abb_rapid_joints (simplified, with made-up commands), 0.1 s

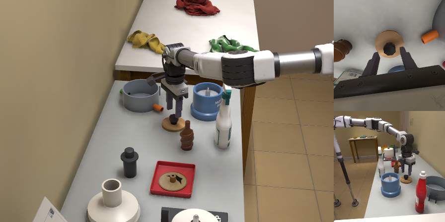R joints -22 85 107 75 90 73 -97, 816 -155 65, -1 1 -100, 69 -73 -1, 51. Torso joints 592. Base. Camera 514 1242 989, 19 -82 -54, -97 -24 1
MoveAbsJ [-21.5,85.3,106.6,74.6,90.1,73.3,-97.1], v10, fine, tool0;
g_MoveTo 50.8;
Set_torso [592.4];
Set_base [0.0,0.0,0.0];

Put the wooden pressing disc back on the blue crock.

MoveAbsJ [-21.5,85.2,106.7,74.5,90.2,73.2,-97.0], v10, fine, tool0;
